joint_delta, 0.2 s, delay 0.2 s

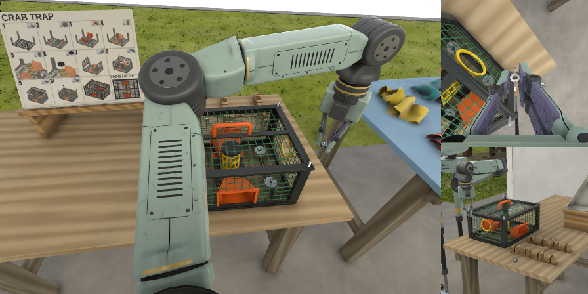R joints 10 113 84 91 68 95 -45, 492 -451 179, 1 -1 -100, -86 -52 0, 13. Torso joints 617. Base. Head -24 44. Camera 231 -34 551, 66 -29 -69, -41 -91 0

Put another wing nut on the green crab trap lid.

R412508371631443561411487 E499500
